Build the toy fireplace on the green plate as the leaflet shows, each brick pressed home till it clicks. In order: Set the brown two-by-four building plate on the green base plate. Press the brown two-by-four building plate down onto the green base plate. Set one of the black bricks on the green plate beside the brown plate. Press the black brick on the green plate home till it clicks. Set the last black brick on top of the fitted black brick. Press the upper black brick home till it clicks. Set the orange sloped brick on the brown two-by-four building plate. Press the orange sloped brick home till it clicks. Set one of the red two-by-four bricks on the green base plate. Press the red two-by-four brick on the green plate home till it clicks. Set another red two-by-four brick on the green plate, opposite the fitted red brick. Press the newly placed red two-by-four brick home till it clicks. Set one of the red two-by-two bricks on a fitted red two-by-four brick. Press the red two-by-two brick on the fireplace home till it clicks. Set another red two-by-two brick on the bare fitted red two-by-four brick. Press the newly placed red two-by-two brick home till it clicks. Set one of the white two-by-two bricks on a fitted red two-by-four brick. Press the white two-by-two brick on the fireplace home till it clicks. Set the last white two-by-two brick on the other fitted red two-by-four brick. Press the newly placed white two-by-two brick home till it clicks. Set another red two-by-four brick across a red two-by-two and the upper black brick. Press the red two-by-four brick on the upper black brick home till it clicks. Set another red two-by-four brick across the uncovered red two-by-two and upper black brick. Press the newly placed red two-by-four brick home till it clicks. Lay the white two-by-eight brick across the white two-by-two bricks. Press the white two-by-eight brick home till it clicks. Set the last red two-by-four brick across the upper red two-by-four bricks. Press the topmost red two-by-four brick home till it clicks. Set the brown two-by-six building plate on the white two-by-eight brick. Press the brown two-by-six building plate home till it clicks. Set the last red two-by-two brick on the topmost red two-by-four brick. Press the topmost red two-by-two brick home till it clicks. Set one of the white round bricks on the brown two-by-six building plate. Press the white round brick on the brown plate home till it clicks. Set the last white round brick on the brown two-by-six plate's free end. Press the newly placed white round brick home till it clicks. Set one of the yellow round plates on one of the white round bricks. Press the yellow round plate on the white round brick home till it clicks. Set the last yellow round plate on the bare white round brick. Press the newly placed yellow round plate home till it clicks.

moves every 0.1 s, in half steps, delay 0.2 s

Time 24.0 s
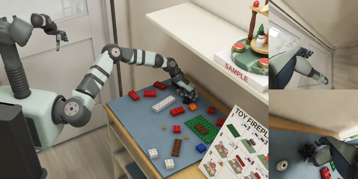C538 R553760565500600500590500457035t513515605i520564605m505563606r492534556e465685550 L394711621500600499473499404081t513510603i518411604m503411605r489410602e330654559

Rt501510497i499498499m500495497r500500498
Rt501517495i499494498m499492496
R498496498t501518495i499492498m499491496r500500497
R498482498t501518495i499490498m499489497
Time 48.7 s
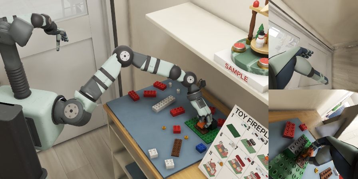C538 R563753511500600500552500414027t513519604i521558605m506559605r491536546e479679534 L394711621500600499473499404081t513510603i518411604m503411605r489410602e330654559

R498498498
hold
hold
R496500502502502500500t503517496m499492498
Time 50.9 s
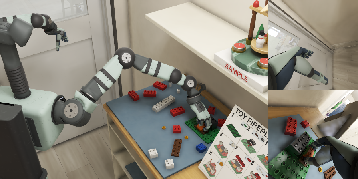C538 R562758511499600502550502413030t513517605i521559605m505559605r491536546e480681534 L394711621500600499473499404081t513510603i518411604m503411605r489410602e330654559

Rt500494499i500507500m500507500r500499503
Rr500499504
Rt499497500r500500505
R496496498r501499505
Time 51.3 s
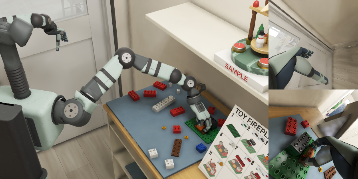C538 R562758511499600502550502413038t513513604i521564605m505564605r491535548e480681534 L394711621500600499473499404081t513510603i518411604m503411605r489410602e330654559

R496484498r501499504
R498472498t500501500i499500500r500499504
R500468496
R504468490r500500501
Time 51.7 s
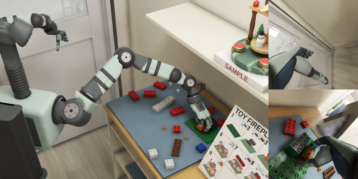C538 R562757511499600502550502413043t513511604i521566605m505567605r492534553e480680533 L394711621500600499473499404081t513510603i518411604m503411605r489410602e330654559

R510478482498500498500
R514490476
R512500478
R506508484
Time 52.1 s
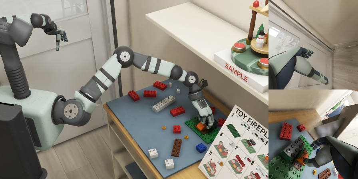C538 R564751508499600501550501413042t513512604i520566605m505567605r492534555e479679532 L394711621500600499473499404081t513510603i518411604m503411605r489410602e330654559

R502512492
R498512498498500498500
R498514500
R496518500500500500500
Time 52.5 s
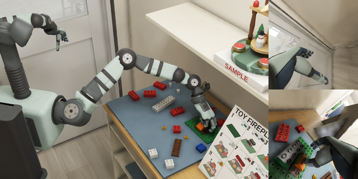C538 R566753506499600501550501413042t513512604i520566605m505567605r492534555e481680531 L394711621500600499473499404081t513510603i518411604m503411605r489410602e330654559

R496524498
R496528498
R498528498t498497501
R498524498t499496501
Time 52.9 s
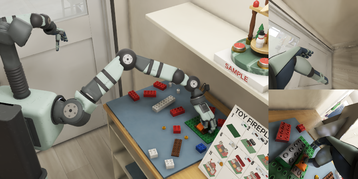C538 R566755506501600500550500413040t513514604i520566605m505567605r492534555e482681531 L394711621500600499473499404081t513510603i518411604m503411605r489410602e330654559

R498512498
R498500498t498495501
R498498498t498494501
hold
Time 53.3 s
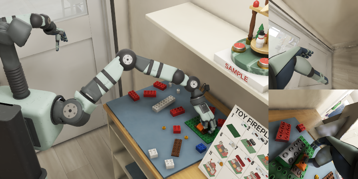C538 R565755506500600501550501413040t513514604i520566605m505567605r492534555e483681531 L394711621500600499473499404081t513510603i518411604m503411605r489410602e330654559

R494500500
hold
R496496500t499493500i500502500m500502500
R494474502500498500500t499489500i500506500m500505500
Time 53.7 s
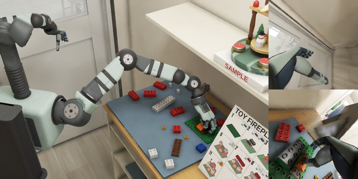C538 R566755506500600500550500413041t513513604i520566605m505567605r492534555e482681531 L394711621500600499473499404081t513510603i518411604m503411605r489410602e330654559

R488452506500492500500t499484499i500509500m500509500
R470452518500474500500t500488499i500510500m500511500
R452468534500452500500t501492500i500511500m500511500e440454523
R434482553500430500500t501497500
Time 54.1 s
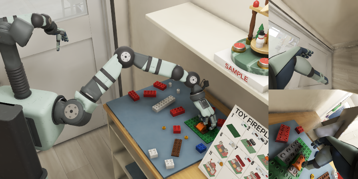C538 R564749507500600500554500416060t511501604i520573605m505573605r492534555e480678531 L394711621500600499473499404081t513510603i518411604m503411605r489410602e330654559

R423494565500416500500
R415498569500408500500
R413500569500406502500
R415500569500406502500
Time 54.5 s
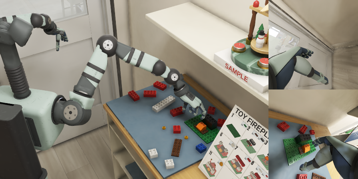C538 R550746519500600500590500457074t512496604i520582605m505582605r492534555e464667535 L394711621500600499473499404081t513510603i518411604m503411605r489410602e330654559

R417502569500406502500
R415504571500406500500
R415506571500406500500e492480468
R415508571500406502500e506488470
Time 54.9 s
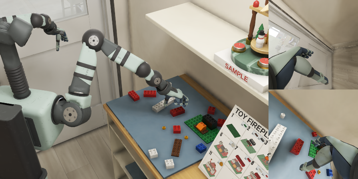C538 R532746535500600500596500528074t512496604i520583605m505582605r492534555e452658530 L394711621500600499473499404081t513510603i518411604m503411605r489410602e330654559

R415510571500404502500e518494474
R417512571500404502500
R415514569498404502500
R413514571498404502500
